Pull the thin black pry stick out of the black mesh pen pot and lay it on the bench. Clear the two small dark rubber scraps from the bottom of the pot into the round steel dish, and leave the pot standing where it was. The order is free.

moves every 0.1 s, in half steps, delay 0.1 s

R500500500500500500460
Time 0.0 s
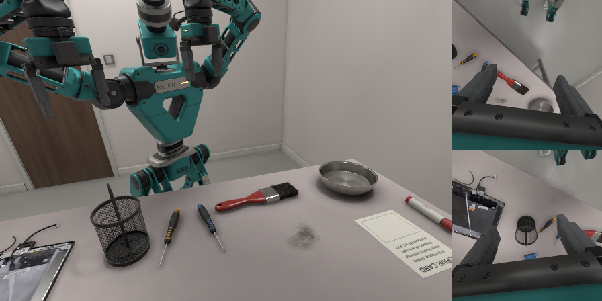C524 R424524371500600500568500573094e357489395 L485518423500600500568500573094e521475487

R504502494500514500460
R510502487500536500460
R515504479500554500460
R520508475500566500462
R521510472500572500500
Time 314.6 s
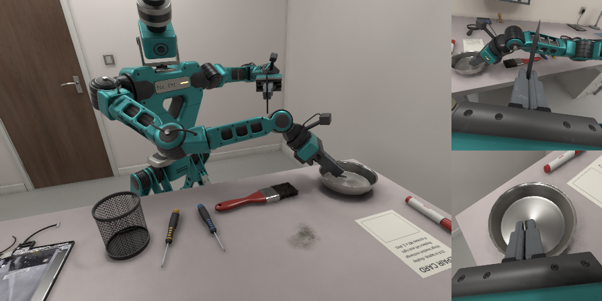C524 R575585393573565478471500404007e461556403 L534540456478526406403500523005e532533580

hold
hold
hold
R500504500
R500504500500500500516
R500504500
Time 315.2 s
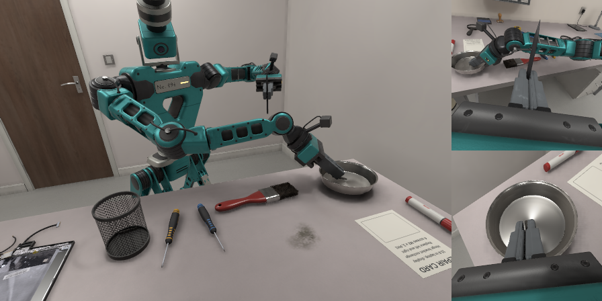C524 R575585392573564478471500404007e461556402 L534540456478526406403500523005e532533580

hold
hold
hold
hold
R496484501
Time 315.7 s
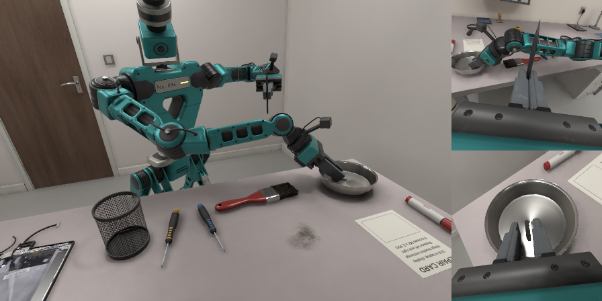C524 R575586392573564478471500404023e461556402 L534540456478526406403500523005e532533580

R492466501
R483446500
R472430500501496502500
R456422498499486507500
R445422498494476513500
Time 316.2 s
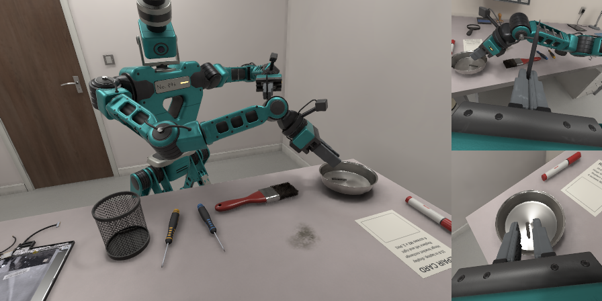C524 R568570393573566481476499403023e457552395 L534540456478526406403500523005e532533580

R440430496494472517500
R437438493494470517500
R434448492492470518500
R432454491493468520500
R430462492495468519500
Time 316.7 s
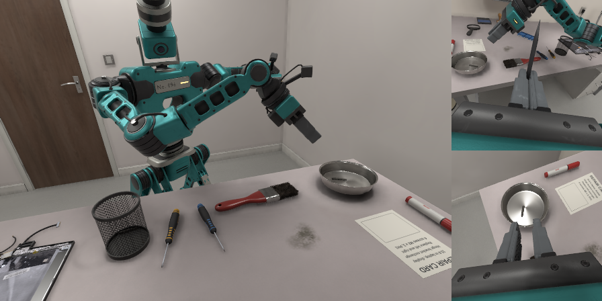C524 R550553391564576495504490401023e449543383 L534540456478526406403500523005e532533580

R429464490495470519500
R426468489493470520500
R424470488494468517500 L497500497
R420472485494468517500 L483502479
R416476484495470519500 L463504457500502500500
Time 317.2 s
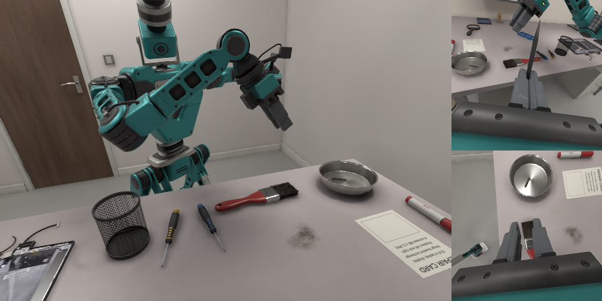C524 R529544388550586507535488407023e440536376 L533540454478526406403500523005e533531579

R414478485495470519500 L446504440498504501500
R412480484493468520500e459470478 L437504429496504501500
R406480482493468520500e439450471 L432506422496506501500
R401482480495470519500e427444473 L427506422496506501500
R397484479494470517500e420446478 L425504422496508501500
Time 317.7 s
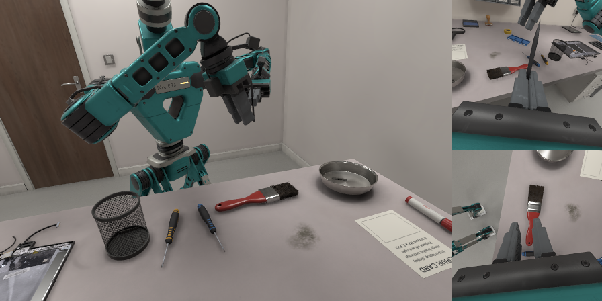C524 R504538383531594513562491422023e425526369 L515542435473523407404500527005e547510555

R394486478494472517500e420450485 L425506422494508502500
R396488477496474517500e415452491 L427506422494508502500
R397490479496476517500e413452498 L427506422494510502500
R401492480497478514500e417464503 L427506422494510502500
R411494482497482510500e431482504 L428506423493510503500
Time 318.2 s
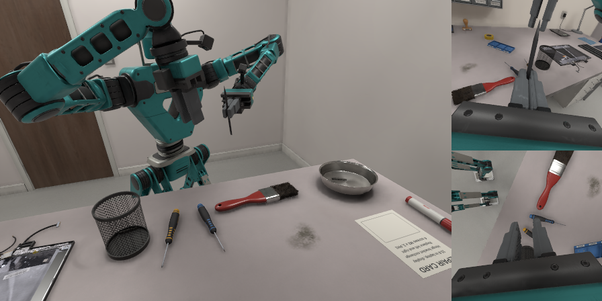C524 R475535377514598514580497439023e401513367 L495544413465519408407499536005e551502519

R428496486497486508500e444492505 L427506422493510503500
R446498489499490507500e457492506 L429506421494510502500
R472498494 L433506419494510502500
L435506419493510503500
R500500500 L437508420494510502500
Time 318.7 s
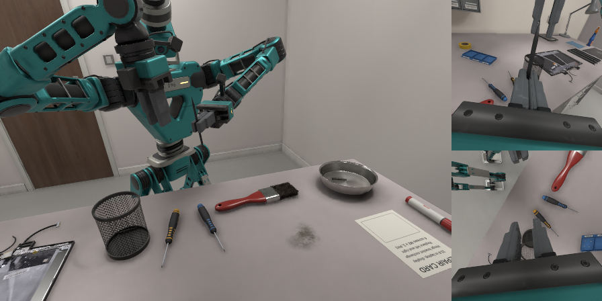C524 R463535375508599513584500446023e392512368 L475546391455513412411499545005e545508489

L441506423494510500500
L453504433496506500500
L468504446496504501500
L479502463
L488502475
